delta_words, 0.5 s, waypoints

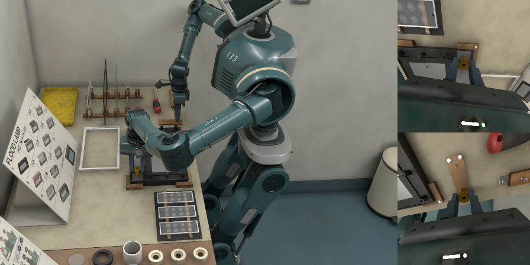R -20 1080 1599, -1 100 0, -12 0 99, 25. L -146 1047 1199, -1 100 0, -100 -1 5, 25. Base. Camera 1124, 4 59 81, 100 -7 0

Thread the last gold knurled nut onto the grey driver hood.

R left 8 up 40 near 6 ccw 11 close 12 L right 0 tipaway 0 close 12 B500500500
